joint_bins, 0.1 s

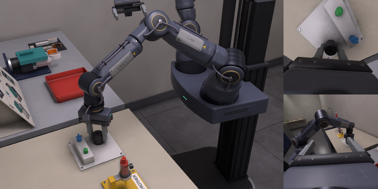R joints 14 0 1 114 62 84 66, 365 -115 346, 11 98 -14, 99 -12 -6, 110. L joints -26 67 -62 66 38 67 34, 603 236 29, 0 0 -100, 85 -52 0, 42. Torso joints 514. Camera 710 1176 791, -24 -81 -53, -95 30 -2

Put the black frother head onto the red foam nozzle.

128 128 128 128 128 128 128 255 128 128 128 128 128 129 128 86 128
